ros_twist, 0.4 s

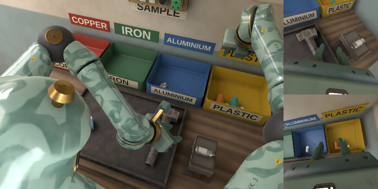R 736 -217 254, 50 7 -86, 16 -99 1, 48. L 445 -127 101, 60 -38 -70, -54 -84 -1, 41. Base. Camera 86 -189 711, 58 29 -76, 45 -89 0

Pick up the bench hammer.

right_twist: {linear: {x: 0.000, y: 0.000, z: 0.000}, angular: {x: 0.00, y: 0.00, z: 0.00}}
right_gripper: {position: 0.048}
left_twist: {linear: {x: 0.001, y: 0.039, z: -0.016}, angular: {x: -0.02, y: -0.06, z: 0.67}}
left_gripper: {position: 0.041}
cmd_vel: {linear: {x: 0.000, y: 0.000}, angular: {z: 0.000}}
